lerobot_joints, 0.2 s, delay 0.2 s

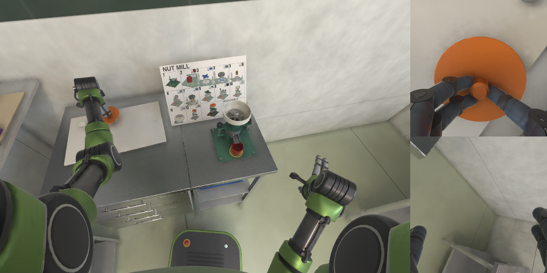R joints 29 -21 141 0 -109 -1, 388 -390 107, 69 -38 -62, 55 -30 78, 126, tips 0 -75 146, 12 74 147, -12 74 147. L joints 28 40 60 -11 -62 -162, 679 557 66, 1 0 -100, 72 69 0, 12, tips 0 18 145, 12 -14 146, -12 -7 146. Torso joints 685. Base. Camera 104 6 778, 54 4 -84, 7 -100 0
{"right_j1.pos": 29.3, "right_j2.pos": -20.5, "right_j3.pos": 140.7, "right_j4.pos": 0.1, "right_j5.pos": -108.5, "right_j6.pos": -0.5, "right_grip.pos": 100, "right_thumb_x.pos": 0.0, "right_thumb_y.pos": -74.9, "right_thumb_z.pos": 145.6, "right_index_x.pos": 11.5, "right_index_y.pos": 73.7, "right_index_z.pos": 146.7, "right_middle_x.pos": -11.5, "right_middle_y.pos": 73.7, "right_middle_z.pos": 146.7, "left_j1.pos": 27.8, "left_j2.pos": 40.4, "left_j3.pos": 59.9, "left_j4.pos": -11.3, "left_j5.pos": -61.6, "left_j6.pos": -162.1, "left_grip.pos": 9, "left_thumb_x.pos": 0.0, "left_thumb_y.pos": 18.2, "left_thumb_z.pos": 144.8, "left_index_x.pos": 11.5, "left_index_y.pos": -14.3, "left_index_z.pos": 146.3, "left_middle_x.pos": -11.5, "left_middle_y.pos": -6.8, "left_middle_z.pos": 146.1, "t1.pos": 685.1, "forward.pos": 0.0, "left.pos": 0.0, "turn_left.pos": 0.0}

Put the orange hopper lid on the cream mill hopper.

{"right_j1.pos": 29.4, "right_j2.pos": -20.5, "right_j3.pos": 140.7, "right_j4.pos": 0.1, "right_j5.pos": -108.5, "right_j6.pos": -0.6, "right_grip.pos": 100, "right_thumb_x.pos": 0.0, "right_thumb_y.pos": -74.8, "right_thumb_z.pos": 145.6, "right_index_x.pos": 11.5, "right_index_y.pos": 73.6, "right_index_z.pos": 146.8, "right_middle_x.pos": -11.5, "right_middle_y.pos": 73.6, "right_middle_z.pos": 146.8, "left_j1.pos": 26.4, "left_j2.pos": 38.4, "left_j3.pos": 64.8, "left_j4.pos": -11.7, "left_j5.pos": -64.7, "left_j6.pos": -161.7, "left_grip.pos": 0, "left_thumb_x.pos": 0.0, "left_thumb_y.pos": 12.9, "left_thumb_z.pos": 143.5, "left_index_x.pos": 11.5, "left_index_y.pos": -8.5, "left_index_z.pos": 144.3, "left_middle_x.pos": -11.5, "left_middle_y.pos": -1.2, "left_middle_z.pos": 144.0, "t1.pos": 685.1, "forward.pos": 0.0, "left.pos": 0.0, "turn_left.pos": 0.0}
